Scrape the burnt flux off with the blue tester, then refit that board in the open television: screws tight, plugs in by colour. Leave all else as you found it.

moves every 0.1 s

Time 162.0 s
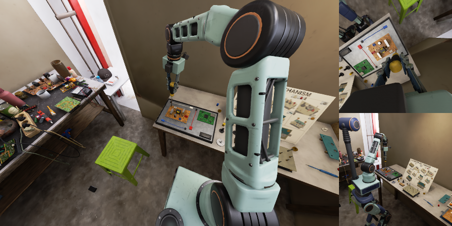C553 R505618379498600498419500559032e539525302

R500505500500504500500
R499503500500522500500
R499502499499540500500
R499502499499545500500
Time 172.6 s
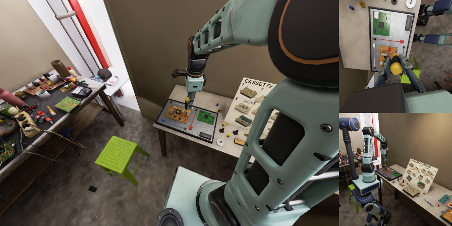C553 R528616347503600500510500400028e534506270

R499500500500446500500
R498500500500444500500
R498499501501442500500
R499499500501443500500
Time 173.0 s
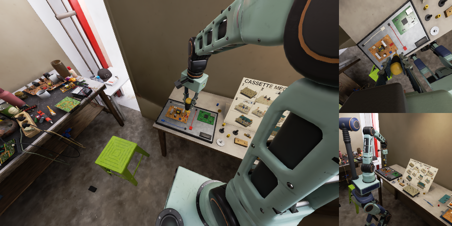C553 R527616347501600503581501441028e536506268

R499500499500444500500
R498500499500443500500
R499500499500443500500
R499500499500443499500
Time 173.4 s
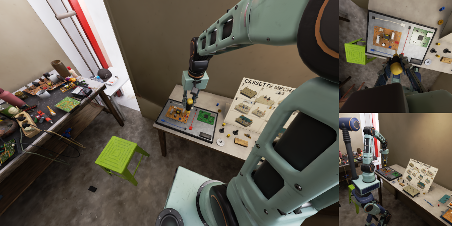C553 R526616347499600503597501523028e538505268

R499500498500443499500
R500500498501443500500
R501500498501443500500
R501499499500443500500
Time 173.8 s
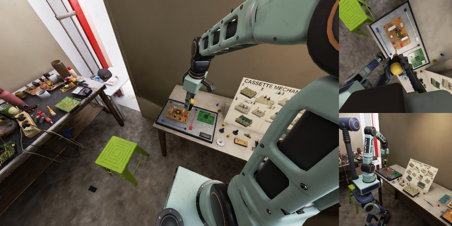C553 R526616346497600502546500589028e540505268

R500499499500443499500
R501500499500444500500
R502500499501443500500
R502500500501443500500
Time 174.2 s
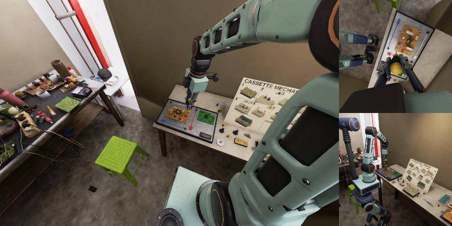C553 R527616346496600499474500597028e542506269

R501500499501443500500e500501503
R501500500500443499500
R501499500501443499500
R502500501501447500500
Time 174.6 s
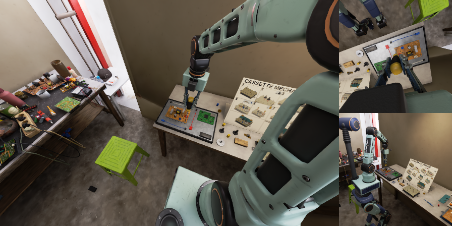C553 R528616346499600498406500535028e543506271

R501503500500467500500
R500506500500487500500
R500506500
R500504500500504500500
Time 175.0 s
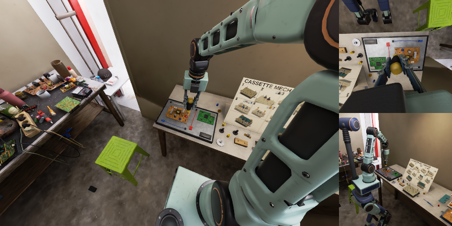C553 R528618346499600497401500515028e544507272

R499502500500524500500
R499502499500545500500
R499502499500556501500
R498502500499559501500
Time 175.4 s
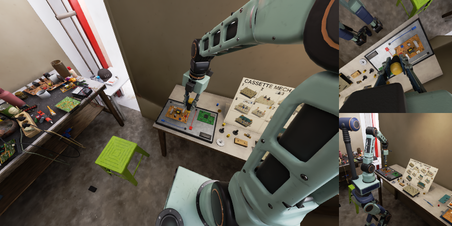C553 R527618346497600499431499572028e543506271

R498502500499559501500
R498502500499557500500
R498502501499558501500
R498502501499558501500
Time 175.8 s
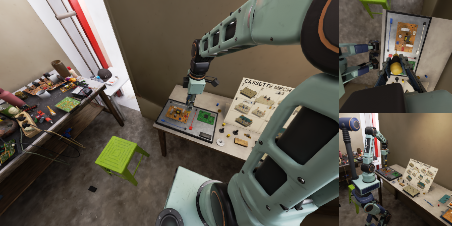C553 R527618346497600501509500600028e541506270

R498502501499558501500
R499502501500559501500
R499502501500557501500
R500502502499559501500
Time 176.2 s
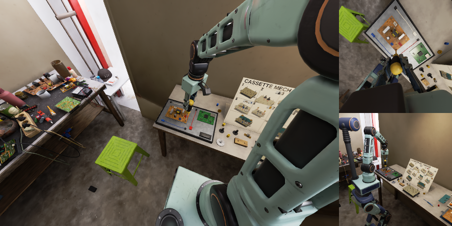C553 R526618347499600503581499558028e539506269

R500502502499559501500
R500502501500558501500
R500502501500558501500
R501502501500558501500
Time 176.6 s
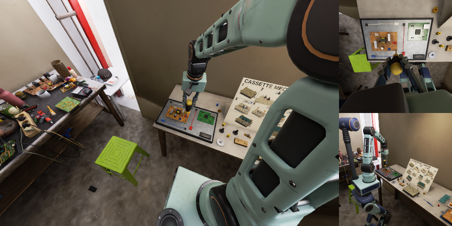C553 R527618347501600503597500476028e537506269

R501502501500558501500
R501502500500557501500
R501502500500558501500
R501502500500558501500e491501502
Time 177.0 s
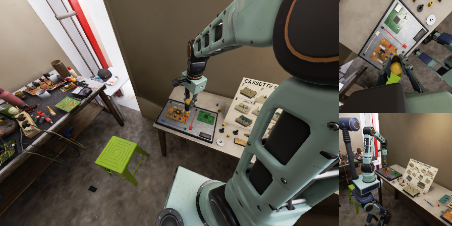C553 R527618347503600501546500411028e535506270

R501502500500558501500
R501502499500554500500
R501502500500535500500
hold
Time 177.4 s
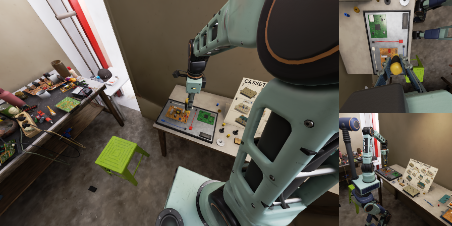C553 R528618347503600499486500401028e532507271

R500502500
hold
R500501500
R500497500
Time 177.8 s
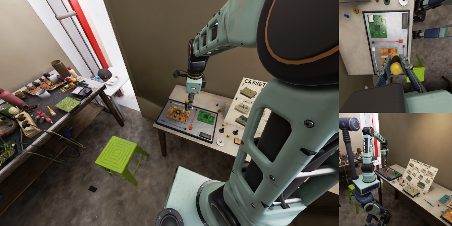C553 R528618347503600499486500401028e532507271

R499493500501497500500
R499493500501477500500
R499497500500455500500
R499500501500444500500
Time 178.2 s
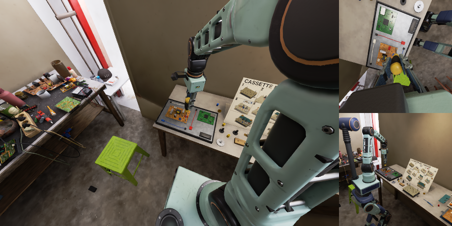C553 R527616347503600501520500402028e534506269

R498500501500443500500
R498499500500444500500
R499500500500443500500
R499500499501443500500
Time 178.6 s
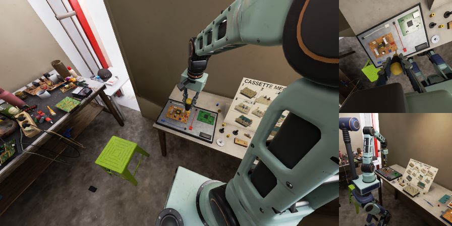C553 R527616347501600503587500450028e536506269

R499500499501443500500
R499499498500442499500
R499500498500442499500
R499500499500442500500
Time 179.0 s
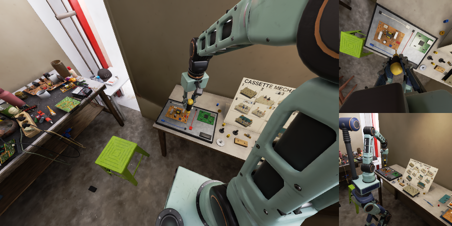C553 R526616346499600503590500543028e538505268

R500500499500443500500
R501500499501443500500
R501500498501443500500
R501499498500442500500
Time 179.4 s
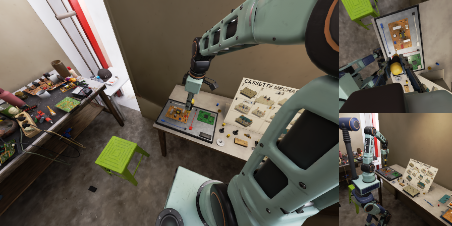C553 R527616346496600501526500596028e540506268

R501500499500443499500
R501500499501444499500e500501503
R502500500501444500500
R501499500500443500500
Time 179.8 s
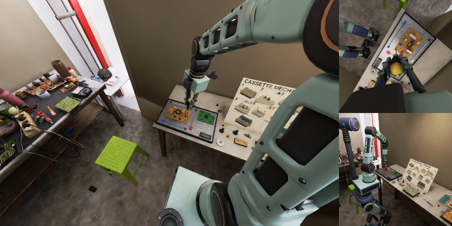C553 R527616346497600498445500584028e541506270

R502500501500443500500
R501500500501442500500
R502500500501447500500
R501502500501468500500
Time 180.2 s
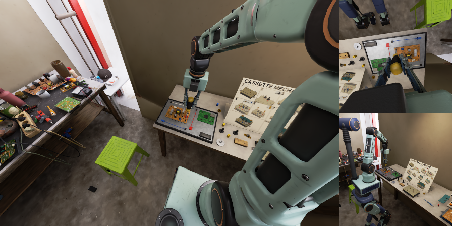C553 R528616346499600497402499519028e543506271

R500505501500488500500
R500506500
R500505500500504500500
R499503499500524500500
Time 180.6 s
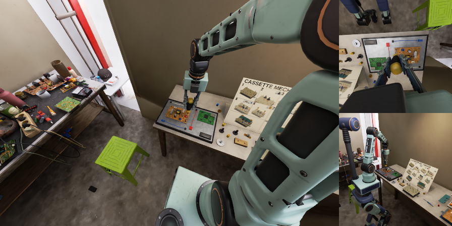C553 R528618346499600497402500521028e543507273

R498502499500545500500
R498502499500555500500
R499502500499558501500
R499502500499559501500
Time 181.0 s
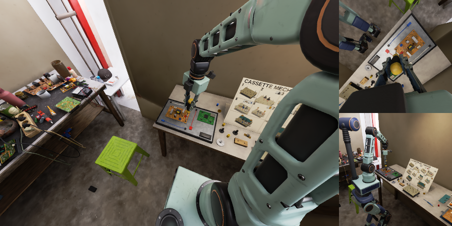C553 R527618346497600499448499586028e542506271

R498502500499558501500
R498502500499558500500
R498502501499557501500
R499502501499558501500
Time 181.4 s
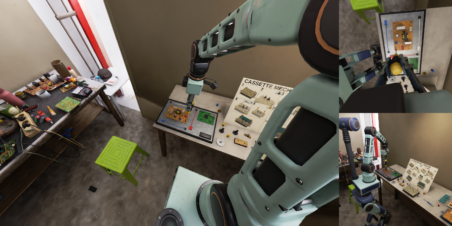C553 R527618346497600501530500596028e540506270

R499502501499559501500
R499502501499559501500
R499502501500558501500
R500502501500558501500
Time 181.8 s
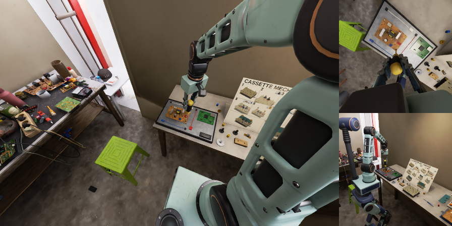C553 R526618347499600504592499539028e538506269

R500502501499558501500e492501501
R501502502499558502500
R500502501500559501500
R500502500500558501500
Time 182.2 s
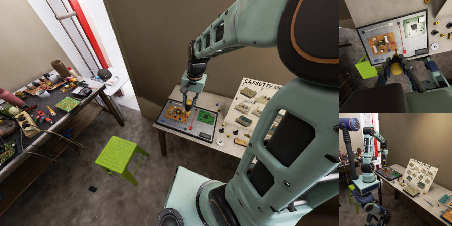C553 R527618347502600503590500457028e535506269

R501502500500558501500
R501502500500558501500
R501502500500558501500
R501502500500558501500
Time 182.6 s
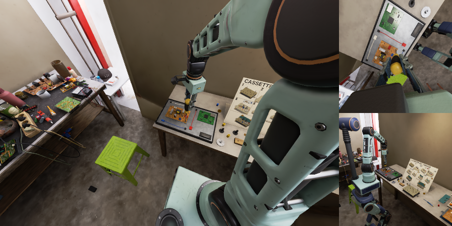C553 R527618347503600501526500404028e533507270

R501502500500555501500
R501502500500535501500
R500502500
R499502500501503500500
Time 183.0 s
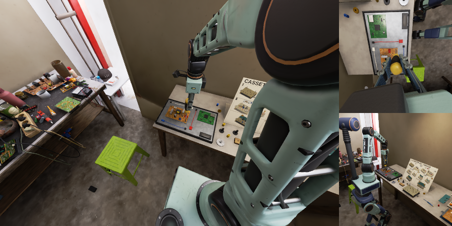C553 R528618347503600499486500401028e532507271

R499502500
hold
hold
R500497501
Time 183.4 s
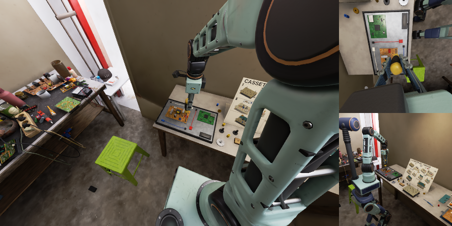C553 R528618347503600500485500401028e532507271

R500493500500496500500
R499493501500476500500
R499497500500455500500
R499500500500445500500
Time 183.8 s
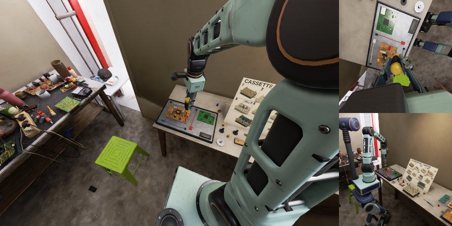C553 R527616347503600501531500405028e533506269

R498500500500444500500
R498499500501444500500
R498500500500444500500
R499500499500443500500
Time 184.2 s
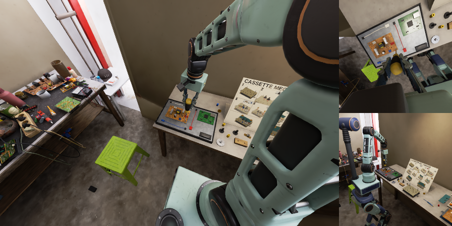C553 R527616347501600503587500451028e536506268

R499500499500443500500
R499499499500443500500
R499500499500444500500e501500499
R500500499500443500500
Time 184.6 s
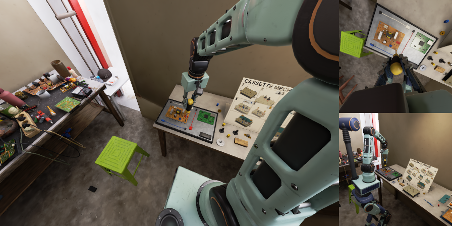C553 R526616347498600503590501543028e537505268

R500500498501443500500
R501500498501443500500
R501500498501442499500
R501500499500442499500
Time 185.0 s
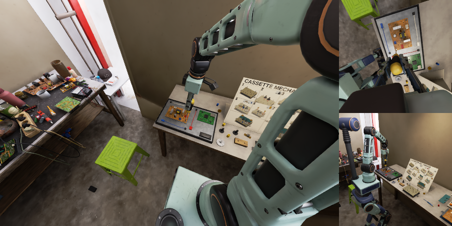C553 R527616346497600501527500596028e539506268

R501500499500443499500
R501500499500443500500
R501499500501443500500
R502499500501443500500
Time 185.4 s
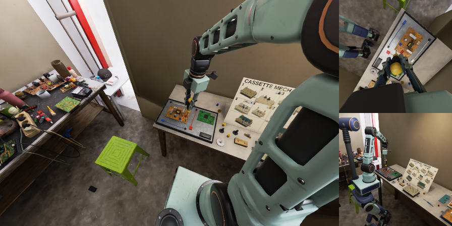C553 R527616346497600499445499584028e541506270

R502500500500443500500
R501500501500442500500
R501500501501447500500
R501503500501467500500
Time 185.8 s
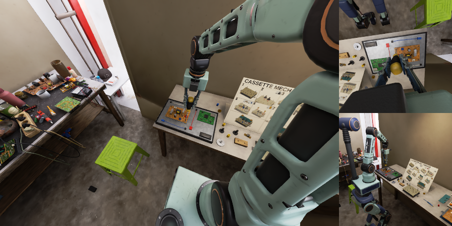C553 R528616346499600497402499519028e543506271

R500505500
R500506500500498500500
R500505500500504500500
R499503499500524500500
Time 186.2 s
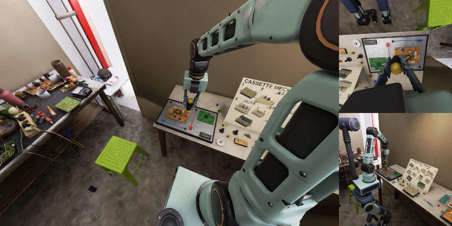C553 R528618346499600497402500522028e543507272

R499502499500545500500e493499498
R499502499499555501500
R498502500499557501500
R498502500499557500500
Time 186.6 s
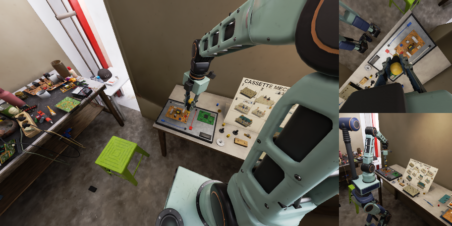C553 R527619346497600499448499585028e541506271

R498502500499558500500
R499502500499558501500
R499502500499558501500
R498502501499558501500
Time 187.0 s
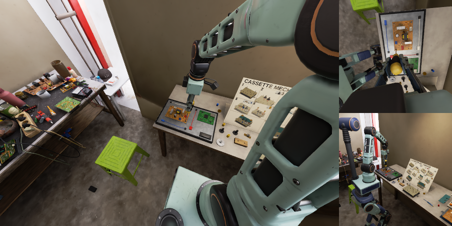C553 R527619346497600501519499598028e539506269

R498502501499559501500
R499502501499558501500
R499502501499558501500
R499502501499558501500
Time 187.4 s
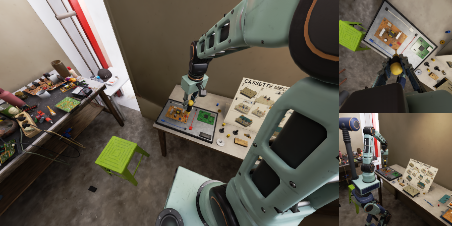C553 R526619347499600503591500540028e537506269

R500502501499559501500
R500502501500559501500
R500502501500558501500
R501502501500557501500
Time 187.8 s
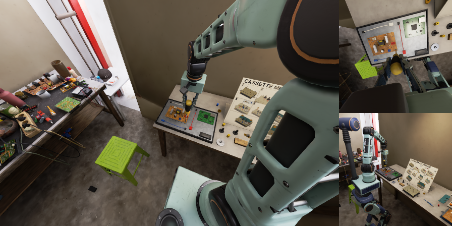C553 R527619347502600503590500457028e535506269

R501502501500559502500
R501502500500558501500e491502502
R501502500500559501500
R500502500500558501500
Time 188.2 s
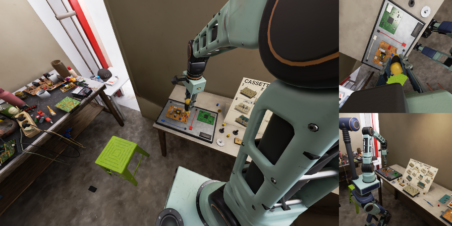C553 R528618347503600501526500403028e532507270

R501502500500554501500
R500502500500534500500
R500502500501514500500
hold
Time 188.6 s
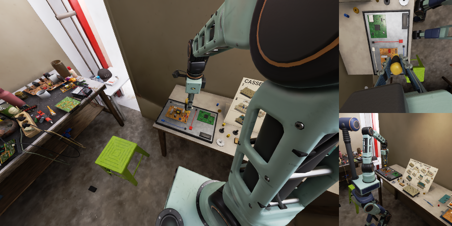C553 R528618347503600500486500401028e530507271

hold
R500497501
R499493501500497500500
R499493501500477500500
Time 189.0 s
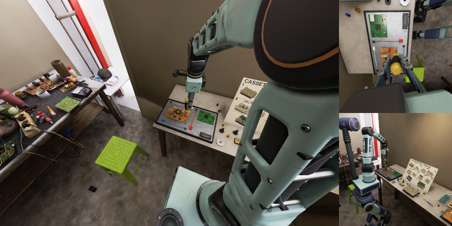C553 R527617347503600500491500400028e531507270

R499497500500455500500
R499500500500444500500
R498500500500443500500
R498500500500443500500
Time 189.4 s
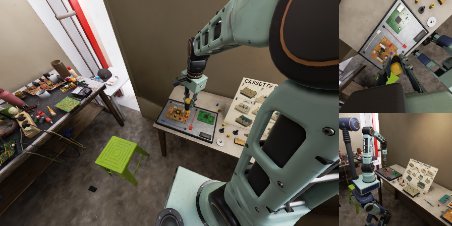C553 R527617347502600502567500425028e533506269

R499500500501444500500
R499499499501443500500
R499499498500444500500
R499500498500442500500
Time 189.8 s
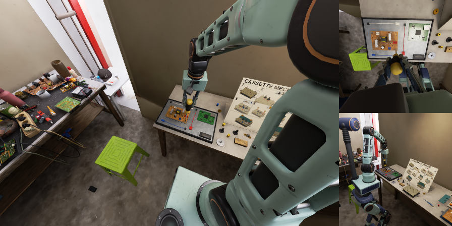C553 R526616347499600504600501501028e536506268

R499500499500443500500
R499500499500443499500
R500500499500443499500
R500500498500443500500e501500501
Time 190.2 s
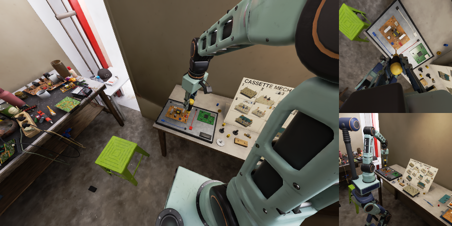C553 R526617346497600502564500577028e538506268

R501500498500444500500
R501500499501443500500
R501500499501442500500
R502500499500444500500
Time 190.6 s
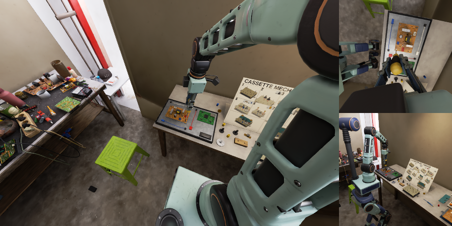C553 R527617346496600500485500599028e539506269

R502500500500443499500
R502500501501442500500
R501499500501442500500
R501499500501443500500
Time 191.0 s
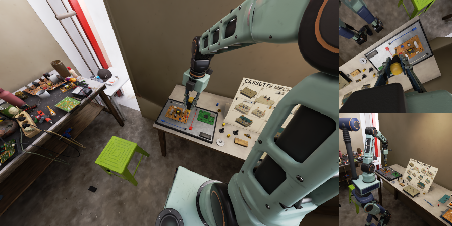C553 R527617346498600498415500553028e541506271

R501500501501447500500
R501503501500466500500
R501505500
R499506500500498500500
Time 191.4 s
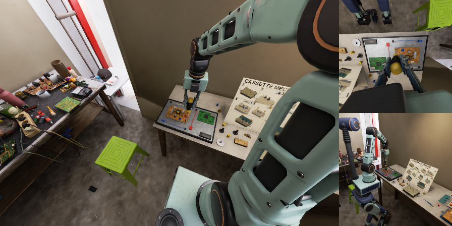C553 R528618346499600497401499515028e542507272

R499505500501504500500
R499503499500524500500
R499502499500545501500
R499502499499556501500e493499497
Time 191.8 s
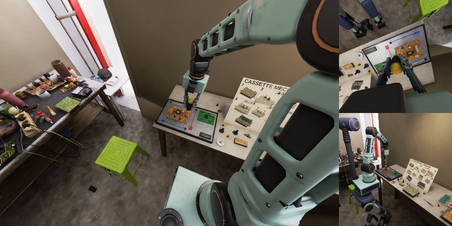C553 R528619346498600498417499556028e542507272

R498502500499558500500
R498502500499558500500
R498502500499558501500
R499502500500559501500
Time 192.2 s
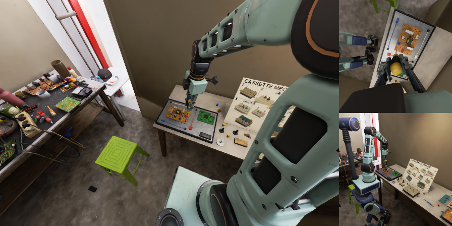C553 R527619346497600500487499599028e539506270

R498502500499558501500
R499502501499559501500
R499502501499557501500
R499502501499558501500
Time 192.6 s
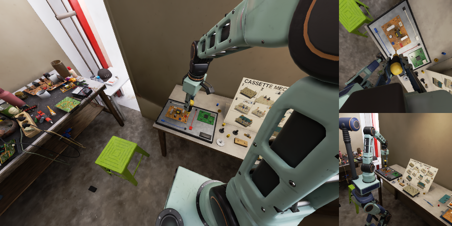C553 R526619346498600503567499574028e538506269

R499502501499558501500
R500502501499559501500
R500502501500558501500
R500502501500558501500
